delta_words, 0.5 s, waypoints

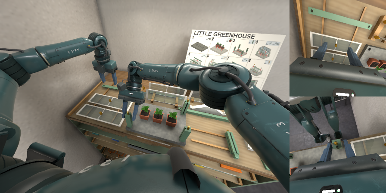R -71 381 264, -17 79 -59, -96 0 28, 37. L -203 343 479, 0 100 0, 96 0 -28, 64. Base. Camera 491, 0 70 72, 100 0 0

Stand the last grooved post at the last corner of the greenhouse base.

R right 3 up 42 L right 0 B500500500
